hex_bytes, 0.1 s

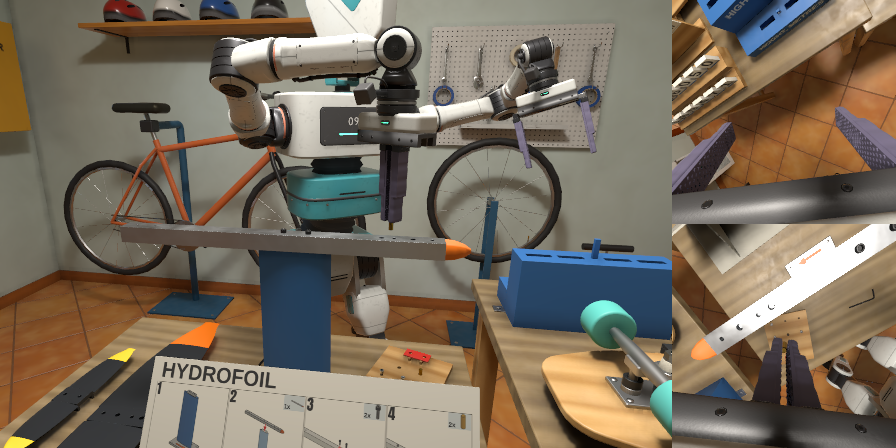R 96 173 676, 0 100 1, -65 -1 76, 7. L 543 108 1002, 22 94 -27, -81 33 48, 128. Base. Camera 588, 0 27 96, 100 -1 0

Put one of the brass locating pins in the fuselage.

87C7A97B780180982CFFF800800800800800800000800800800
